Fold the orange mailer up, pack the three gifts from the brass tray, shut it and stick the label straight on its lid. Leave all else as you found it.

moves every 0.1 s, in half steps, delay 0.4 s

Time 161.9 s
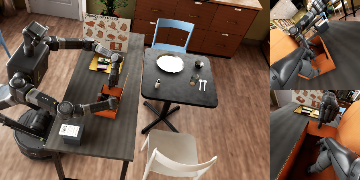C547 R489838520466593513535500594059t516496624i515597626m506543574r490540566l479539560e429789462 L493825551496598483512517598017t515476625i515431625m506456574r490460566l479461560e443790631

L501506498497498501500t500496500
Rt492511501 L500512500493500501500t500494500
L501514503490500501500t500495499i500504499
L503512504490500501500t500494498i501508498m500500498r500500498l500499499
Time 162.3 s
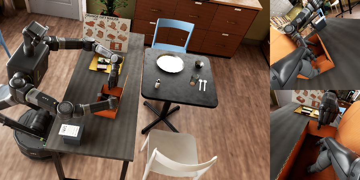C547 R489838520466593513534500594059t516496624i515596626m506543574r490540566l479539560e429789462 L493825551497599485512516598016t515476625i515433625m506456574r490460566l479461560e443790631

Ri499491500 L503510504492498502500t500494498i501510498m500500497l500499498
L500508504494498503500r500500497
Rt492512500 L501506503t501494499m500500498r500499498l501500498
L501506503t501494499i501507498m500500498r500499498l501500498
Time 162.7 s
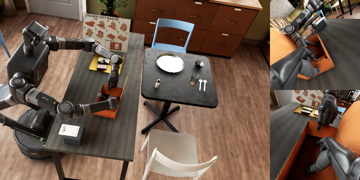C547 R489838520466593513534500594059t516496624i515597626m506543574r490540566l479539560e429789462 L493827551496598481513520597013t515472625i515433625m506456574r490460566l479461560e442792631

Lt501493499i501509498m500500498r500499498
Ri499490502 L499506502t501493498i502510497m500500498l500500498
Lt501492498i502512497m500500498r499500498
Rt491512501 L499506502t501491498i502513496
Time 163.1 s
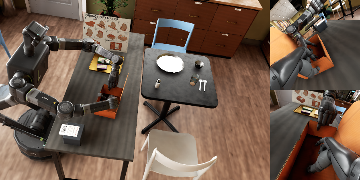C547 R489839520466593512534500594059t516496624i515597624m506543574r490540566l479539560e429789462 L493828552495597477512524596007t515469623i515437625m506456571r490459563l479460557e441794632

Rt491513501 L500510500503500499500t501490497i502514495m500500498l500499499
L500514500t501489497i502515495r500499499
Rt492514501i499489502 L500520500504500500500t502488496i503516494l500499499
Ri499489502 L500526500506498501500t502487496i503517494m500500499r500499498
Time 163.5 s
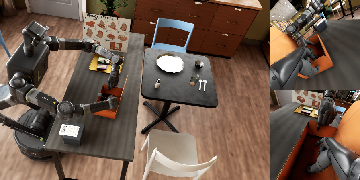C547 R489838520466593512534500594059t516496624i515597625m506543574r490540566l479539560e429789462 L493829552495597477512524596005t515467623i516438625m507456569r490459561l479460555e441794632

L500532500509498500500i503518494m500499499l501500499
L500538500510500499500t502484495m500500499
L500542500512500500500t502483494i503519493m500500499l500500499e502500497
L498544499516498500500
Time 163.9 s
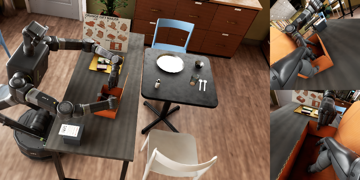C547 R489838520466593512534500594059t515497624i515597625m506543574r490540566l479539560e429789462 L493829552496598478513522597003t515466623i516439624m507456567r490458560l478459554e441794632

Ri500489501 L499546497518498501500t502481493i504519492m500501499r500499499l500499499
Rt494513501 L499546497518500501500
L498544499515500502500t502479492i503518492m500501501r500499498l501499499
Rt494513501 L498542499515500502500
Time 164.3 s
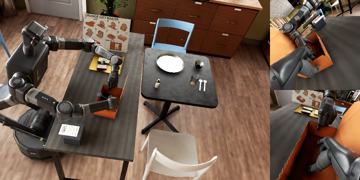C547 R489838520466593512534500594057t514498624i514596626m506543574r490540566l479539560e429789462 L493830552498599484513516598003t516465623i516441624m507455564r490458558l478459553e442791631

Ri501491501 L498542499515500502500
Rt495512501 L498540499515500502500
hold
hold
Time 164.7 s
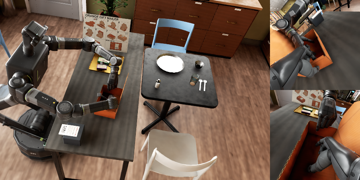C547 R489838520466593512534500594057t514497625i514596625m506543574r490540566l479539560e429789462 L493831552501600495513505599002t516466623i520444623m507454561r490457557l478458552e444788628

Lt502478492m500500503l500500499
hold
Rt495511500i501492501 Lt502480493i499511495
L497540501504500505500t501484495i498507498
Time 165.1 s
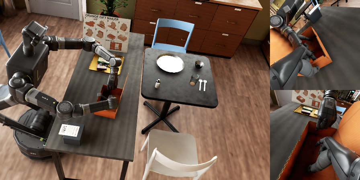C547 R489838520466593512535500594057t514497625i515596625m506543574r490540566l479539560e429789462 L493831552503600503513497599000t516466623i520447622m507455559r490457556l479458552e444787627

L497542501508498502500t501487496i498504499
L497544501510498503500t501489497i500502500
L499544502508500502500t501490497i500500501
L498542503508500502500t501491498i500499501
Rt495510501i499494501 L498538503508500502500t501491498
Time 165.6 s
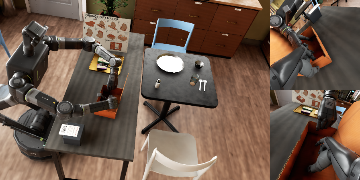C547 R489838520466593512535500594057t515497624i515596625m506543574r490540566l479539560e429789462 L493832552502600504513496599000t515467623i518448621m507455559r490457556l478458551e445787626

Rt496510501 L498536503508498502500t501492498i500499500
Ri499497501 L499534506508498502500t501492498
Ri498497501 Li499498500
Rt496510501i498498501
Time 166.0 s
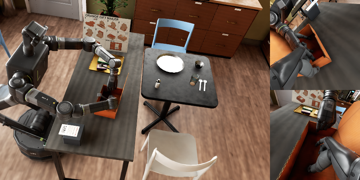C547 R489838519466593512534500594055t515498624i516593626m506543574r490540566l479539560e429789462 L493833551504599511513488599002t515469624i517447623m507455557r490457556l478458551e445785624

hold
Ri498499500 Lt501493498
Ri498500499
Rt497509501
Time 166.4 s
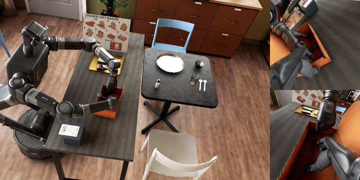C547 R489838519466593512534500594054t515499624i516593626m506543574r490540566l479539560e429789462 L493834551505599516512484598003t515469624i517446623m507456557r490457556l478458551e446784623

Ri498501499
Ri497501499
Rt497508501i497502499
hold
